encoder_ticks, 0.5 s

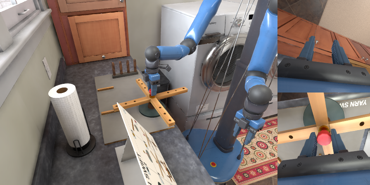R joints -27 37 70 0 -107 24, 581 37 137, 0 0 -100, -6 100 0, 38. L joints 43 -9 120 0 -109 -30, 301 421 70, 4 3 -100, -22 98 3, 45. Torso joints 825. Base. Camera 860 797 683, -21 -80 -56, -96 28 -4
1743,2464,2846,2048,836,2316,38,2536,1949,3419,2047,809,1703,45,825,0,0,2048

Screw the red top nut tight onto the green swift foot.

1743,2465,2843,2049,837,2378,32,2536,1949,3418,2047,809,1704,45,825,0,0,2048
